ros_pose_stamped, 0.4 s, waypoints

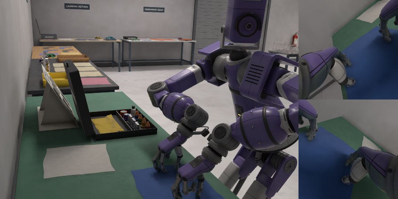R 422 112 15, 0 1 -100, 100 -5 0, 42, tips 15 17 125, 24 66 125, 6 83 125, -10 40 66. L 434 286 16, 1 0 -100, -100 6 -1, 46, tips 15 -13 124, 24 -68 126, 6 -78 126, -10 -41 66. Base. Camera 846 1008 556, -34 -90 -27, -94 34 3
right_pose: {position: {x: 0.4216, y: 0.1115, z: 0.0153}, orientation: {x: -0.726, y: -0.688, z: -0.001, w: 0.002}}
right_gripper: {position: 0.0421}
right_thumb: {thumb_x: 0.0147, thumb_y: 0.0171, thumb_z: 0.1249}
right_index: {index_x: 0.0240, index_y: 0.0658, index_z: 0.1251}
right_middle: {middle_x: 0.0062, middle_y: 0.0827, middle_z: 0.1253}
right_ring: {ring_x: -0.0099, ring_y: 0.0401, ring_z: 0.0659}
left_pose: {position: {x: 0.4336, y: 0.2859, z: 0.0156}, orientation: {x: -0.685, y: 0.728, z: -0.004, w: 0.006}}
left_gripper: {position: 0.0458}
left_thumb: {thumb_x: 0.0152, thumb_y: -0.0125, thumb_z: 0.1245}
left_index: {index_x: 0.0241, index_y: -0.0683, index_z: 0.1263}
left_middle: {middle_x: 0.0064, middle_y: -0.0783, middle_z: 0.1256}
left_ring: {ring_x: -0.0102, ring_y: -0.0406, ring_z: 0.0657}
base: {forward: 0.0000, left: 0.0000, turn_left: 0.000}

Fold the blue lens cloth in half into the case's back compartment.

right_pose: {position: {x: 0.4221, y: 0.1106, z: 0.0132}, orientation: {x: -0.726, y: -0.688, z: 0.000, w: 0.001}}
right_gripper: {position: 0.0367}
right_thumb: {thumb_x: 0.0147, thumb_y: 0.0190, thumb_z: 0.1239}
right_index: {index_x: 0.0241, index_y: 0.0590, index_z: 0.1252}
right_middle: {middle_x: 0.0057, middle_y: 0.0812, middle_z: 0.1254}
right_ring: {ring_x: -0.0099, ring_y: 0.0402, ring_z: 0.0654}
left_pose: {position: {x: 0.4316, y: 0.2860, z: 0.0109}, orientation: {x: -0.684, y: 0.729, z: 0.000, w: -0.002}}
left_gripper: {position: 0.0289}
left_thumb: {thumb_x: 0.0152, thumb_y: -0.0230, thumb_z: 0.1235}
left_index: {index_x: 0.0232, index_y: -0.0619, index_z: 0.1245}
left_middle: {middle_x: 0.0064, middle_y: -0.0731, middle_z: 0.1246}
left_ring: {ring_x: -0.0102, ring_y: -0.0406, ring_z: 0.0632}
base: {forward: 0.0000, left: 0.0003, turn_left: 0.000}
